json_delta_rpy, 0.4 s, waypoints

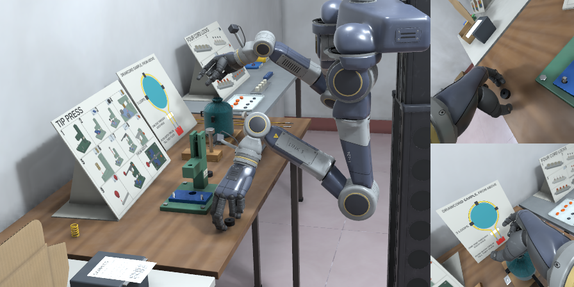R 491 -410 211, 71 33 -62, 42 -91 0, 48, tips 15 4 124, 15 90 125, 7 44 74, -10 40 66, -22 39 59. L 378 239 14, 0 0 -100, -53 -85 0, 53, tips 15 -12 124, 24 -81 125, 6 -81 125, -10 -40 66, -22 -39 60. Base. Camera 257 1651 714, 10 -94 -33, -99 -8 -6

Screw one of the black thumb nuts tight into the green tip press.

{"right": {"position": {"x": 0.6, "y": 0.3, "z": -0.3}, "thumb": {"thumb_x": 0.2, "thumb_y": -0.6, "thumb_z": 0.0}, "index": {"index_x": 0.0, "index_y": 0.2, "index_z": -0.1}, "middle": {"middle_x": 0.0, "middle_y": 0.1, "middle_z": -0.7}, "ring": {"ring_x": 0.0, "ring_y": 0.1, "ring_z": -0.5}, "little": {"little_x": 1.0, "little_y": -0.1, "little_z": 0.1}}, "left": {"position": {"x": -0.2, "y": -0.3, "z": -1.8}, "rotation": {"roll": -0.1, "pitch": 0.3, "yaw": 0.0}, "grip": 0.45, "thumb": {"thumb_x": 0.0, "thumb_y": -5.0, "thumb_z": 1.0}, "index": {"index_x": 0.0, "index_y": 5.0, "index_z": 0.0}, "middle": {"middle_x": 0.3, "middle_y": 5.4, "middle_z": 0.3}, "ring": {"ring_x": 0.0, "ring_y": 0.0, "ring_z": 0.1}, "little": {"little_x": 0.4, "little_y": 0.5, "little_z": -0.2}}, "base": {"forward": 0.1, "left": 0.0, "turn_left": 0.0}}
